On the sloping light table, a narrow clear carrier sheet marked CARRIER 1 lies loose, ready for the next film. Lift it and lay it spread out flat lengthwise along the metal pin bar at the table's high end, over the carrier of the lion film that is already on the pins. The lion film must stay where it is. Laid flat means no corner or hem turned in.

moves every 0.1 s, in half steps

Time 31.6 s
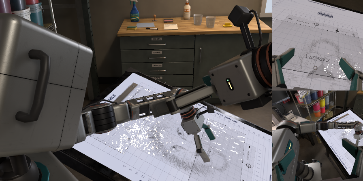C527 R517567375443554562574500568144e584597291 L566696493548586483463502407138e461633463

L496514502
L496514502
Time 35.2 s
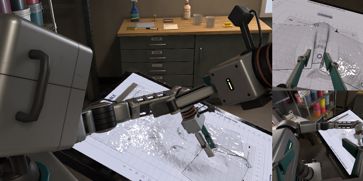C527 R517567375443554562574500568144e584597291 L566695493548586483463502407045e461632463

hold
L500502500
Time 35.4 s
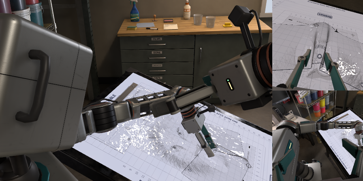C527 R517567375443554562574500568144e584597291 L566695493548586483463502407045e462632462

hold
hold
hold
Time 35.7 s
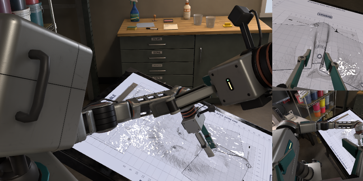C527 R517567375443554562574500568144e584597291 L566695493548586483463502407045e462632462

L497484501
L494466501
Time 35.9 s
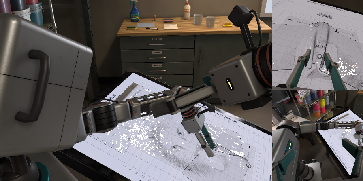C527 R517567375443554562574500568144e584597291 L566694493548586483463502407045e462632462

L491436504
L488416504
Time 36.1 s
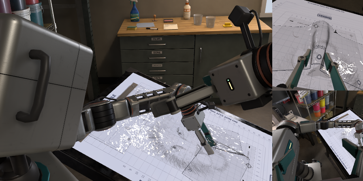C527 R517567375443554562574500568144e584597291 L566690493548586483463502407045e460630464

L479396508
L470386510
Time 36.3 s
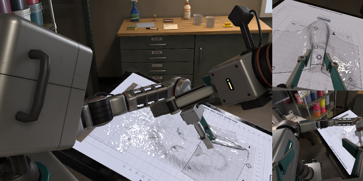C527 R517567375443554562574500568144e584597291 L564682494548586483463502407045e457627467

L459380517
L451382518499502502500
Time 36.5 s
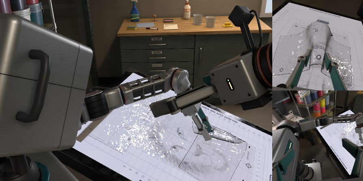C527 R517567375443554562574500568144e584597291 L561672495548586483463502407045e453623471

L447396521
L453414518
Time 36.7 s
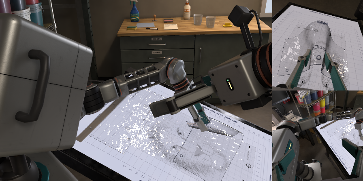C527 R517567375443554562574500568144e584597291 L557663497547586483463502407045e449619474

L468446513
hold
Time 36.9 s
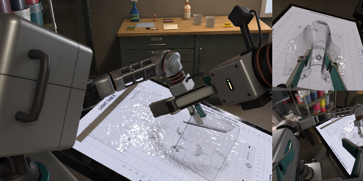C527 R517567375443554562574500568144e584597291 L554657498547586483463502407045e446616476

L494492501499502502500
hold
